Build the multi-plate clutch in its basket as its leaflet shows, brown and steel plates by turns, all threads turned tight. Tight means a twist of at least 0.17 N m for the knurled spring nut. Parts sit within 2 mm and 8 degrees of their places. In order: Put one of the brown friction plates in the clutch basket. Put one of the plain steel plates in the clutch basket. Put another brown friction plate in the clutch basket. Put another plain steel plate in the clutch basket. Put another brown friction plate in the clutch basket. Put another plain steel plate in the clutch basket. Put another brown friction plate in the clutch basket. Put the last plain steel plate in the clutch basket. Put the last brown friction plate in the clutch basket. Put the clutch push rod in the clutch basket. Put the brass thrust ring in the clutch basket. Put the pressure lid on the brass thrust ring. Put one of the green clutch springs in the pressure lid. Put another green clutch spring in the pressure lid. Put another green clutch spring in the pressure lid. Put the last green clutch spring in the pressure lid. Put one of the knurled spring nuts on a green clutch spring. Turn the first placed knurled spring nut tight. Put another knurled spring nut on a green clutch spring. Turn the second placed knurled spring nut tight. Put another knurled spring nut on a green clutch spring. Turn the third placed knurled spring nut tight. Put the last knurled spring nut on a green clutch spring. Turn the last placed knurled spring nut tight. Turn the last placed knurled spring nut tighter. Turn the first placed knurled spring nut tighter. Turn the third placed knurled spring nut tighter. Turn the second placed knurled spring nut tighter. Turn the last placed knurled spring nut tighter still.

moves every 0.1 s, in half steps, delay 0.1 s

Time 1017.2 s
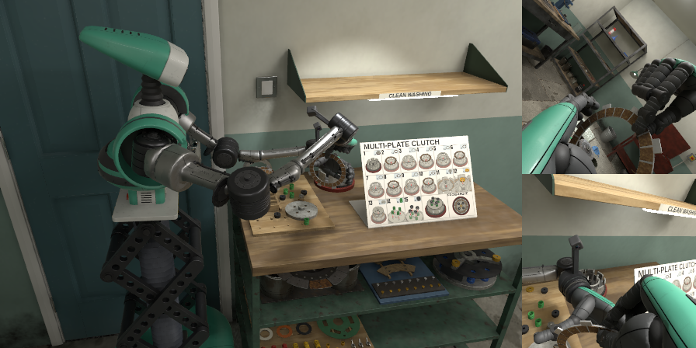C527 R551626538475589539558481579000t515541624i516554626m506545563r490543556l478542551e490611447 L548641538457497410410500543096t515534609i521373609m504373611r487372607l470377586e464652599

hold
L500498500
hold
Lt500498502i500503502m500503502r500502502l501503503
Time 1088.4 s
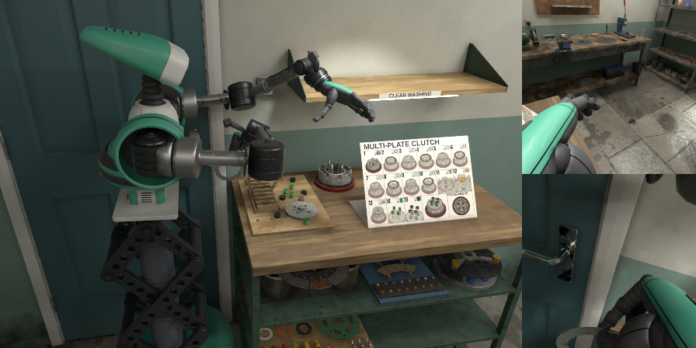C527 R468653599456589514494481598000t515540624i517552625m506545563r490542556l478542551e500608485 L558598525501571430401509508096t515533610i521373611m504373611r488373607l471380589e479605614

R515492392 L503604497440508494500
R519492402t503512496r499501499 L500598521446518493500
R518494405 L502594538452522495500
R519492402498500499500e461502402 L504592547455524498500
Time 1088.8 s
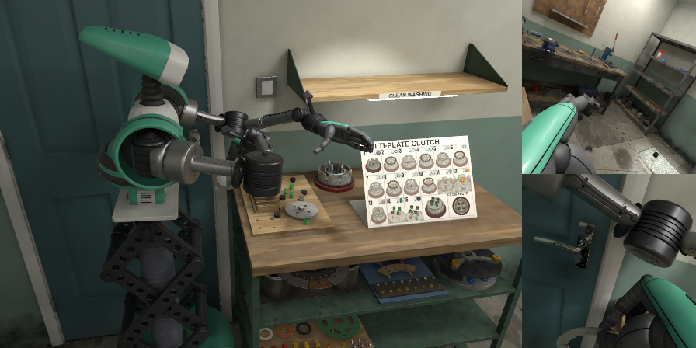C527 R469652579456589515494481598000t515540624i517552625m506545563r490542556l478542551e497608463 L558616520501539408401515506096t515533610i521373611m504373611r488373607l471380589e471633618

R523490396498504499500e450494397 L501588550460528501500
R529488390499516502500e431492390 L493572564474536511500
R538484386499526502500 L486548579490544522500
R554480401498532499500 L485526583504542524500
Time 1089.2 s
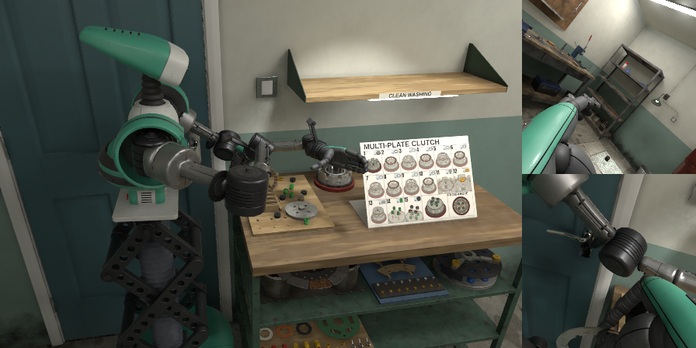C527 R474650555457589517499481598000t515540624i517552625m506545563r490543556l478542551e486608441 L557635532479509403404517523096t515533610i521373611m504373611r488373607l471380589e465648609

R573474425498534499500 L487512571511536522500
R595470456498530501500 L492504543509522513500
R612468479499524502500 L499500518505510505500
R620468494500522500500e520486516 L501500504
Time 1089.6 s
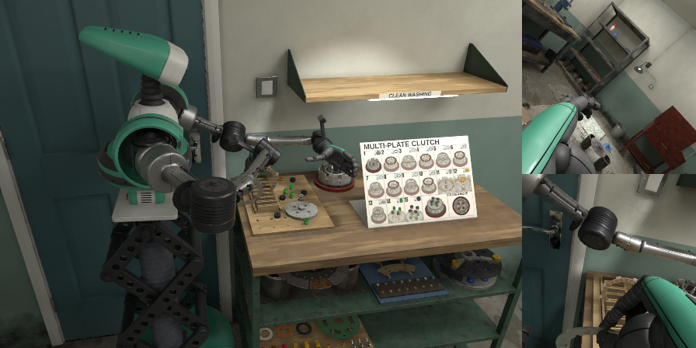C527 R488645539462589526522481596000t515540624i517552625m506545563r490543556l478542551e471606426 L554639546455507411411502545096t515533610i521373611m504373611r488373607l471380589e471639611

R621466498498522499500
R620464500498522499500 L500500500502500501500
R618466500498522499500
R620466500501522498500t504512496i501489496e534486534
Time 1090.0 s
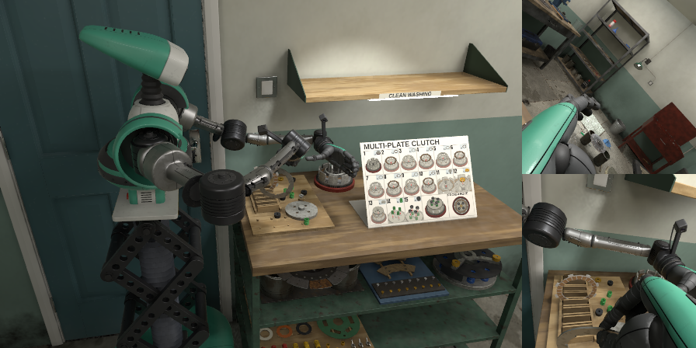C527 R510638538466589531535482592000t515540624i517552625m506545563r490543556l478542551e477604431 L554639547454507412411501546096t515533610i521373611m504373611r488373607l471380589e471638610

R618466500501522498500 L500498500
R616466499499522498500
R610468499499522498500
R585474501501516498500
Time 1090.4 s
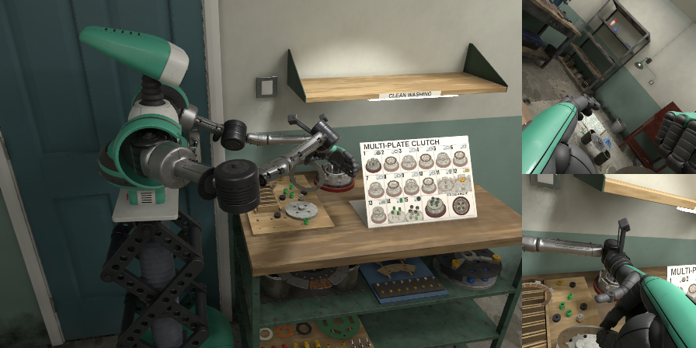C527 R538630538471589536550482584000t516541624i516552626m506545563r490543556l478542551e484601439 L554639547454508412411500546096t515533610i521373611m504373611r488373607l471380589e471638610

R556484499500512500500
R527492499e507490512
hold
hold
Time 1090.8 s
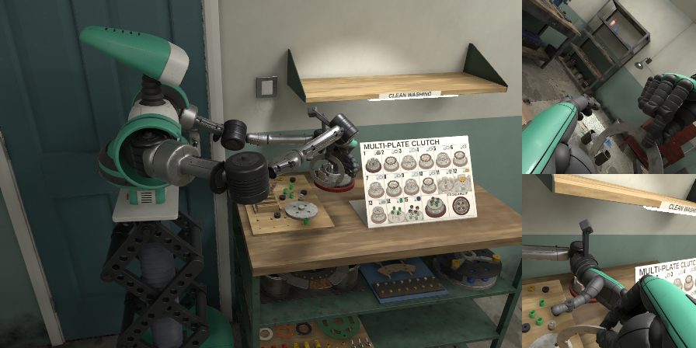C527 R551627538474589539558482580000t516541624i516552626m506545563r490543556l478542551e489600445 L554639547454508412411500546096t515533610i521373611m504373611r488373607l471380589e471638610

R498500499501500498500
hold
L498500499
L494502492498498501500
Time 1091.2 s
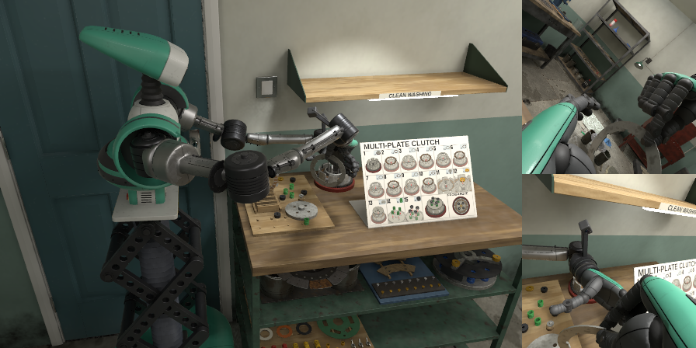C527 R551627538475589539558481579000t516541624i516552626m506545563r490543556l478542551e489599445 L554639547454508412411500547096t515533610i521373611m504373611r488373607l471380589e471638610

L488506484495494505500
L480508474492490506500e471538515
L478508467490490507500e467540514
L477506464492492506500
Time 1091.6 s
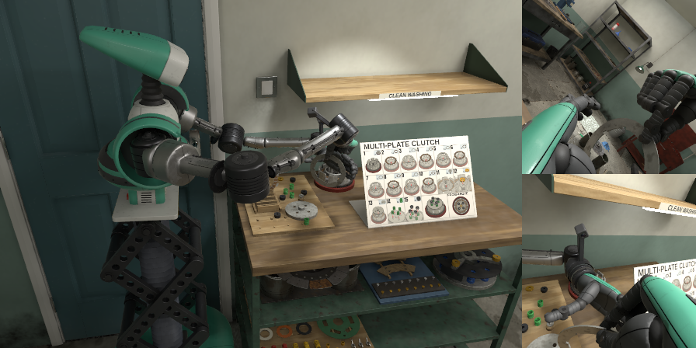C527 R551627538475589539558481580000t516541624i516552626m506545563r490543556l478542551e489599445 L552640544457504410410500543096t515533610i521373611m504373611r488373607l471380589e468643612

L481506466
L485500473
L489500480
hold
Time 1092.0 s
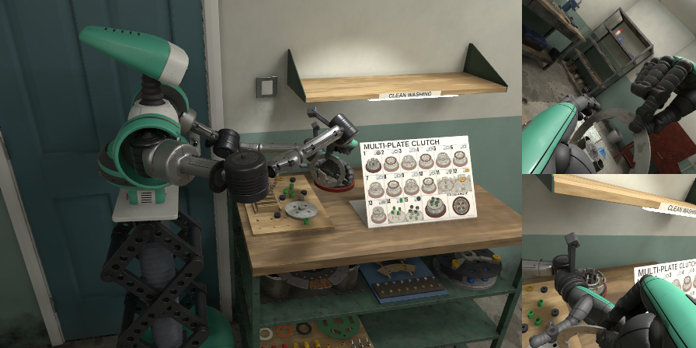C527 R551627538475589539558481580000t516541624i516552626m506545563r490543556l478542551e489599445 L548641537460499408408499540096t515533610i521373611m504373611r488373607l471380589e464648613

L499500498
hold
hold
Lt500494505i500508506m500505505r500505504l501506506
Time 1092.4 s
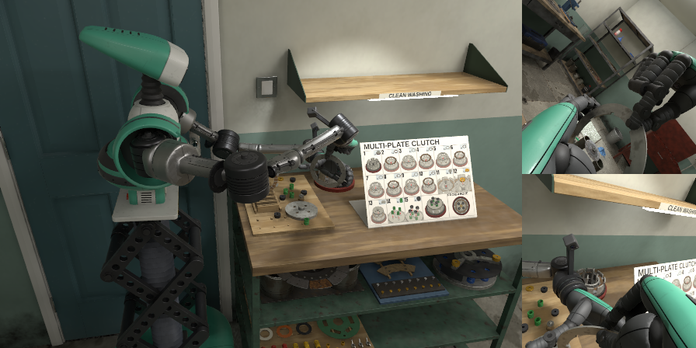C527 R551627538475589539558481580000t516541624i516552626m506545563r490543556l478542551e489599445 L547641536460499408408499540096t515533610i521373611m504373611r488373607l471380589e463649612

Lt500489508i500514510m500511509r500511509l501511510
Lt500489508i500515510m500512509r500512509l501510509
Lt500501499i500503501m500507504l500503502
Lt501502498i500502500m500497497l500499499
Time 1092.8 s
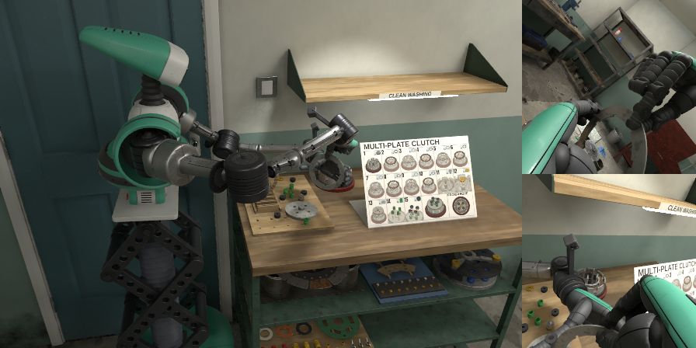C527 R551627538475589539558481580000t516540624i516553626m506545563r490543556l478542551e489599445 L547641536460499408408498540096t514527615i521382618m504382619r488382615l472390598e463649612

Lt501500499m500496496
Lt500497501i500503501m500499499
Rt501511496 Lt499495503i500503502m500502501r500502501l500502501
Li500503502r500503502l500502502
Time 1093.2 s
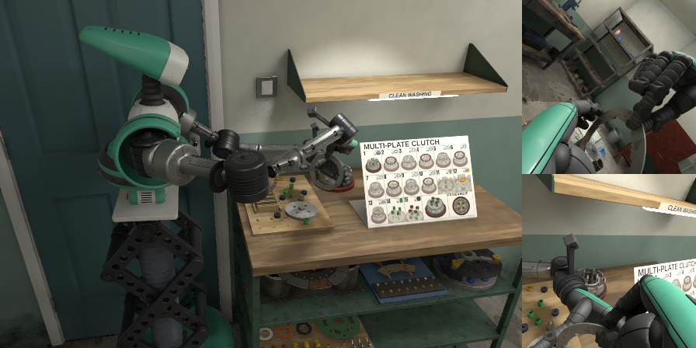C527 R551627538475589539558481580000t517541624i516553626m506545563r490543556l478542551e489599445 L547641536460499408408498540096t515527614i521384618m504381617r488386617l472389597e463649612

Lt500496502i500504503m500502502r500503502l500503502
Lt500497501i500506503m500503502r500504502l500503502
Lt500497501m500504502l500503502
Lt500497502i501506503m500504502r500503502l500502502
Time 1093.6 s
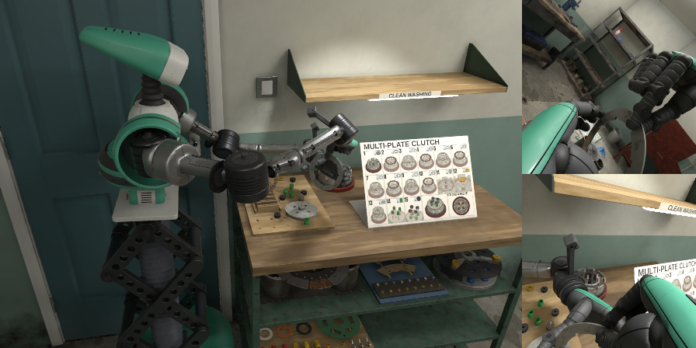C527 R551627538475589539558481580000t517540624i516553626m506545563r490543556l478542551e489599445 L547641536460499408408498540096t515522617i521386620m504384619r488390620l472393600e463649612

Ll500502502
Lt500497502i500506503r500502501
Lt501496502i500507503m500502502r500503500l500502502
Li500507503m500503502r500503500
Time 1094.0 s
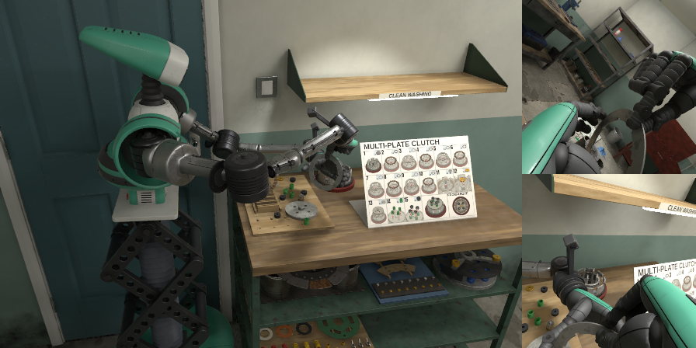C527 R551626538475589539558481579000t517540624i516553626m506545563r490543556l478542551e489599445 L547641536460499408408498540096t514519619i521389622m504388621r488393621l472396602e463649612

Lt501496501i500506502m500503502r500503500l500502501
Li500505502m500503501
Lt500497501r500502500
Li500503501m500503501r500503500l500502501
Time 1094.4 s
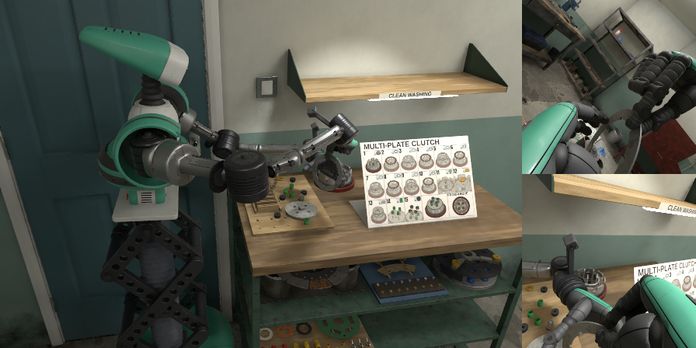C527 R551627538475589539558481579000t517540624i516553626m506545563r490543556l478542551e489599445 L547641536460499408408499540096t515515620i521396625m504391623r488396621l472398603e463649612

Lt500500501i500502501m500501501
Rt499511496 Li500501500
Lt501501500
Li500499500
